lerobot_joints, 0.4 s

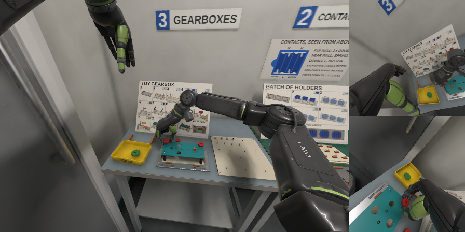R joints 100 51 -96 88 116 -63 -35, 522 -197 59, -3 -3 -100, 38 93 -4, 17, tips 13 30 124, 24 61 125, 7 63 125, -10 40 61, -21 40 55. L joints 132 -10 -82 32 96 -92 27, 523 -82 390, -1 0 -100, -94 34 1, 96, tips 15 12 123, 21 -106 124, 4 -106 125, -13 -107 121, -28 -104 102. Torso joints 258. Base. Camera 105 -41 444, 79 -37 -50, -42 -91 0
{"right_j1.pos": 100.2, "right_j2.pos": 50.6, "right_j3.pos": -95.7, "right_j4.pos": 87.7, "right_j5.pos": 116.1, "right_j6.pos": -63.3, "right_j7.pos": -35.0, "right_grip.pos": 17, "right_thumb_x.pos": 12.8, "right_thumb_y.pos": 30.1, "right_thumb_z.pos": 123.7, "right_index_x.pos": 23.8, "right_index_y.pos": 60.9, "right_index_z.pos": 125.0, "right_middle_x.pos": 6.5, "right_middle_y.pos": 62.6, "right_middle_z.pos": 124.6, "right_ring_x.pos": -9.8, "right_ring_y.pos": 40.2, "right_ring_z.pos": 60.7, "right_little_x.pos": -21.0, "right_little_y.pos": 39.6, "right_little_z.pos": 54.6, "left_j1.pos": 131.9, "left_j2.pos": -9.6, "left_j3.pos": -81.5, "left_j4.pos": 31.7, "left_j5.pos": 96.3, "left_j6.pos": -91.7, "left_j7.pos": 26.7, "left_grip.pos": 100, "left_thumb_x.pos": 14.7, "left_thumb_y.pos": 12.2, "left_thumb_z.pos": 123.0, "left_index_x.pos": 21.4, "left_index_y.pos": -106.2, "left_index_z.pos": 124.1, "left_middle_x.pos": 4.1, "left_middle_y.pos": -105.9, "left_middle_z.pos": 125.5, "left_ring_x.pos": -12.8, "left_ring_y.pos": -107.3, "left_ring_z.pos": 121.4, "left_little_x.pos": -28.4, "left_little_y.pos": -104.2, "left_little_z.pos": 102.4, "t1.pos": 257.9, "forward.pos": 0.0, "left.pos": 0.0, "turn_left.pos": 0.0}

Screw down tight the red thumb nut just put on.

{"right_j1.pos": 111.9, "right_j2.pos": 53.1, "right_j3.pos": -109.8, "right_j4.pos": 105.2, "right_j5.pos": 86.3, "right_j6.pos": -52.6, "right_j7.pos": 26.6, "right_grip.pos": 2, "right_thumb_x.pos": 18.0, "right_thumb_y.pos": 48.1, "right_thumb_z.pos": 118.7, "right_index_x.pos": 22.6, "right_index_y.pos": 52.7, "right_index_z.pos": 122.0, "right_middle_x.pos": 6.2, "right_middle_y.pos": 54.6, "right_middle_z.pos": 121.6, "right_ring_x.pos": -9.8, "right_ring_y.pos": 41.2, "right_ring_z.pos": 57.3, "right_little_x.pos": -21.1, "right_little_y.pos": 40.6, "right_little_z.pos": 52.3, "left_j1.pos": 131.8, "left_j2.pos": -9.6, "left_j3.pos": -81.6, "left_j4.pos": 31.7, "left_j5.pos": 96.3, "left_j6.pos": -91.7, "left_j7.pos": 26.7, "left_grip.pos": 100, "left_thumb_x.pos": 14.8, "left_thumb_y.pos": 11.5, "left_thumb_z.pos": 123.4, "left_index_x.pos": 21.3, "left_index_y.pos": -105.9, "left_index_z.pos": 124.2, "left_middle_x.pos": 4.1, "left_middle_y.pos": -106.1, "left_middle_z.pos": 125.5, "left_ring_x.pos": -12.7, "left_ring_y.pos": -106.5, "left_ring_z.pos": 121.4, "left_little_x.pos": -27.9, "left_little_y.pos": -103.4, "left_little_z.pos": 102.7, "t1.pos": 258.2, "forward.pos": -0.1, "left.pos": 0.0, "turn_left.pos": 0.0}
